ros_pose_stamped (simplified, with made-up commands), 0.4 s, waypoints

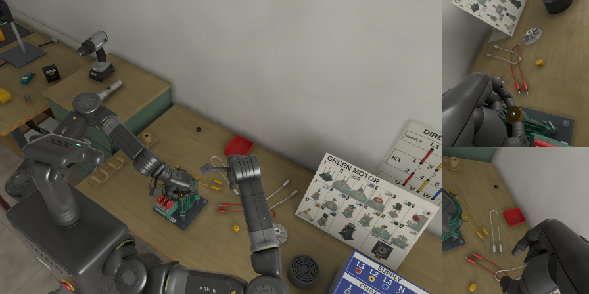R 423 -252 351, 0 0 -100, 82 57 0, 20, tips 15 22 124, 15 71 125, 7 44 74, -10 40 66, -21 39 60. L 367 -82 173, 0 1 -100, -67 74 0, 8, tips 18 -30 107, 18 -61 107, 7 -44 65, -10 -40 58, -21 -40 52. Base. Camera -146 -537 1225, 57 34 -75, 56 -83 5
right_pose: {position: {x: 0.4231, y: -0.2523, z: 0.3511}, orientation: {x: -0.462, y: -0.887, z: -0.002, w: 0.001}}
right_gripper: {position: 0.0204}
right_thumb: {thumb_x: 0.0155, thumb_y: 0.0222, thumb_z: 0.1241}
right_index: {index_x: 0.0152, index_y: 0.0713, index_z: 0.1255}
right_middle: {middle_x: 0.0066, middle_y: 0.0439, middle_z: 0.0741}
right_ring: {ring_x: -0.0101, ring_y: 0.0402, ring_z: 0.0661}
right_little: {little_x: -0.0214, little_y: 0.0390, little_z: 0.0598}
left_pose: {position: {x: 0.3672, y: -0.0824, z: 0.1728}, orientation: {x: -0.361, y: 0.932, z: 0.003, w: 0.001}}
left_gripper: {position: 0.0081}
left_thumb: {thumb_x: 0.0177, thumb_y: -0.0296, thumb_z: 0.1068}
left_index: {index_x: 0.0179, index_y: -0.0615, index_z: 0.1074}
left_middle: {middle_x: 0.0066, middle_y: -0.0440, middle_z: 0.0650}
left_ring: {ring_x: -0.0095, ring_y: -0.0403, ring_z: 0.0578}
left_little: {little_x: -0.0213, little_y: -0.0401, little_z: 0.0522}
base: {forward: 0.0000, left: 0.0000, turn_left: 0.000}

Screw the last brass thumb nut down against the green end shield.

right_pose: {position: {x: 0.4234, y: -0.2521, z: 0.3510}, orientation: {x: -0.462, y: -0.887, z: -0.002, w: 0.000}}
right_thumb: {thumb_x: 0.0155, thumb_y: 0.0223, thumb_z: 0.1241}
right_index: {index_x: 0.0151, index_y: 0.0712, index_z: 0.1253}
right_middle: {middle_x: 0.0065, middle_y: 0.0439, middle_z: 0.0741}
right_ring: {ring_x: -0.0101, ring_y: 0.0403, ring_z: 0.0663}
right_little: {little_x: -0.0212, little_y: 0.0390, little_z: 0.0598}
left_pose: {position: {x: 0.3671, y: -0.0840, z: 0.1730}, orientation: {x: -0.264, y: 0.964, z: 0.002, w: -0.002}}
left_gripper: {position: 0.0000}
left_thumb: {thumb_x: 0.0205, thumb_y: -0.0544, thumb_z: 0.0920}
left_index: {index_x: 0.0234, index_y: -0.0371, index_z: 0.0905}
left_middle: {middle_x: 0.0066, middle_y: -0.0450, middle_z: 0.0625}
left_ring: {ring_x: -0.0096, ring_y: -0.0408, ring_z: 0.0573}
left_little: {little_x: -0.0213, little_y: -0.0410, little_z: 0.0513}
base: {forward: -0.0002, left: -0.0003, turn_left: 0.000}
